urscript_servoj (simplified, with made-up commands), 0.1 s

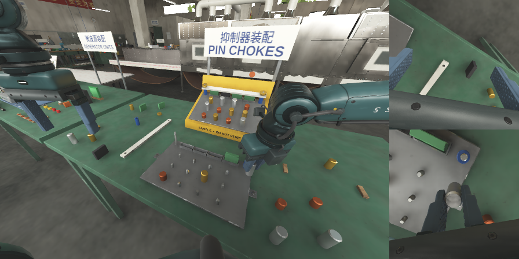R joints 125 42 -113 124 -76 73 58, 384 -132 926, 16 5 -99, 32 -95 0, 21. L joints 144 69 -112 112 119 -110 45, 340 327 1060, 0 0 -100, 0 100 0, 110. Torso joints 280. Base. Head 6 34. Camera 117 9 1226, 82 8 -57, 10 -99 0
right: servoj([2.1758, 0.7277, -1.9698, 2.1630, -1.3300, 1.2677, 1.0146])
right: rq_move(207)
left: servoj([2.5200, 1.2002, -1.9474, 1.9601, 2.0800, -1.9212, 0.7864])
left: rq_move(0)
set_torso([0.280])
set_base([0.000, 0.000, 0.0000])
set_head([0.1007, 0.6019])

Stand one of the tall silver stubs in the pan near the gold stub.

right: servoj([2.1391, 0.5574, -1.9255, 2.0529, -1.3005, 1.2394, 1.0313])
right: rq_move(255)
set_base([0.000, 0.000, -0.0001])
set_head([0.1019, 0.6016])
